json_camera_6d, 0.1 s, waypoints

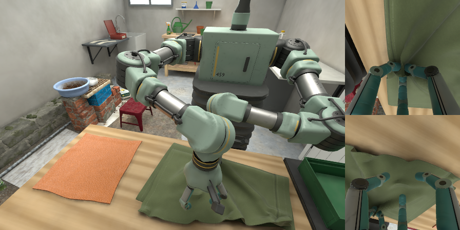R 75 232 454, -1 82 57, -94 -20 27, 63, tips 0 -40 147, 34 20 147, -34 20 147. L 151 168 607, 0 82 57, 17 56 -81, 7, tips 0 12 144, 11 -4 144, -9 -4 144. Base. Camera 1358, 1 -82 -57
{"right": {"position": [0.075, 0.232, 0.454], "rotation": [-0.336, 0.531, -0.778, -0.942, -0.195, 0.273], "gripper": 0.063, "thumb": [0.000, -0.040, 0.147], "index": [0.034, 0.020, 0.147], "middle": [-0.034, 0.020, 0.147]}, "left": {"position": [0.151, 0.168, 0.607], "rotation": [0.985, -0.099, 0.144, 0.175, 0.562, -0.808], "gripper": 0.007, "thumb": [0.000, 0.012, 0.144], "index": [0.011, -0.004, 0.144], "middle": [-0.009, -0.004, 0.144]}, "base": [0.000, 0.000, 0.000]}

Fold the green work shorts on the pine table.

{"right": {"position": [0.078, 0.236, 0.457], "rotation": [-0.356, 0.526, -0.772, -0.934, -0.205, 0.291], "gripper": 0.064, "thumb": [0.000, -0.040, 0.147], "index": [0.034, 0.020, 0.147], "middle": [-0.034, 0.020, 0.147]}, "left": {"position": [0.151, 0.168, 0.607], "rotation": [0.985, -0.099, 0.144, 0.175, 0.563, -0.808], "gripper": 0.028, "thumb": [0.000, -0.013, 0.126], "index": [-0.022, 0.013, 0.114], "middle": [0.023, 0.014, 0.115]}, "base": [0.000, 0.000, 0.000]}
